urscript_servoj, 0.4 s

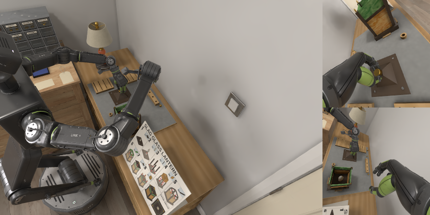R joints 121 55 -99 82 -61 74 159, 523 -262 433, 0 1 -100, 65 76 1, 41, tips 15 19 124, 24 75 126, 6 75 125, -10 41 66, -22 39 59. L joints 70 25 -82 59 104 -61 -62, 563 96 69, 0 5 -100, -8 100 5, 17, tips 15 -31 124, 24 -63 125, 6 -63 125, -10 -40 58, -21 -40 53. Torso joints 430. Base. Camera 101 -791 1130, 44 43 -78, 77 -64 8
servoj([2.1123, 0.9558, -1.7212, 1.4327, -1.0646, 1.2920, 2.7829]) # right
rq_move(146) # right
set_thumb([0.015, 0.019, 0.124]) # right
set_index([0.024, 0.075, 0.126]) # right
set_middle([0.006, 0.075, 0.125]) # right
set_ring([-0.010, 0.041, 0.066]) # right
set_little([-0.022, 0.039, 0.059]) # right
servoj([1.2147, 0.4394, -1.4299, 1.0330, 1.8215, -1.0573, -1.0817]) # left
rq_move(209) # left
set_thumb([0.015, -0.031, 0.124]) # left
set_index([0.024, -0.063, 0.125]) # left
set_middle([0.006, -0.063, 0.125]) # left
set_ring([-0.010, -0.040, 0.058]) # left
set_little([-0.021, -0.040, 0.053]) # left
set_torso([0.430])
set_base([0.000, 0.000, 0.0000])

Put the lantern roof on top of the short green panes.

servoj([2.1128, 0.9566, -1.7211, 1.4339, -1.0647, 1.2920, 2.7834]) # right
rq_move(145) # right
set_thumb([0.014, 0.019, 0.124]) # right
set_little([-0.021, 0.039, 0.058]) # right
servoj([1.2287, 0.4467, -1.4269, 1.0527, 1.8182, -1.0682, -1.0614]) # left
rq_move(248) # left
set_thumb([0.017, -0.055, 0.116]) # left
set_index([0.022, -0.052, 0.122]) # left
set_middle([0.005, -0.052, 0.121]) # left
set_ring([-0.010, -0.041, 0.057]) # left
set_little([-0.020, -0.038, 0.055]) # left
set_base([0.000, 0.000, 0.0005])
